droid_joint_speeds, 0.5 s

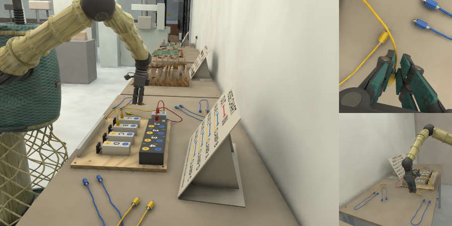R joints 123 17 55 112 -57 -60 -104, 596 56 67, -13 0 -99, 4 100 0, 13. Torso joints 582. Base. Camera 747 -1374 501, 2 94 -33, 100 -1 3

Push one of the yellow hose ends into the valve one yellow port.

[0.01, 0.27, -0.10, 0.04, 0.45, 0.22, 0.75, 0.93, 0.001, 0.000, 0.000, 0.000]
